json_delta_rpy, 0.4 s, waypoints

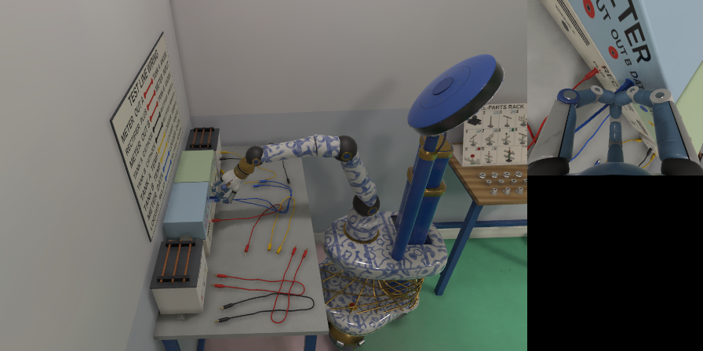R 673 54 136, 63 1 -78, 40 -86 31, 0, tips 0 -8 133, 6 3 131, -8 6 133. Base. Camera 474 1164 1134, 1 -78 -63, -100 1 -3

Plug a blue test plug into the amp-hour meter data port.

{"arm": {"position": {"x": 7.1, "y": -0.5, "z": -1.1}, "rotation": {"roll": 0.1, "pitch": 0.1, "yaw": 0.0}, "thumb": {"thumb_x": 0.0, "thumb_y": 12.5, "thumb_z": -8.5}, "index": {"index_x": -10.1, "index_y": -6.2, "index_z": -8.7}, "middle": {"middle_x": 15.4, "middle_y": -10.0, "middle_z": -12.9}}, "base": {"forward": 0.4, "left": 0.2, "turn_left": 0.0}}
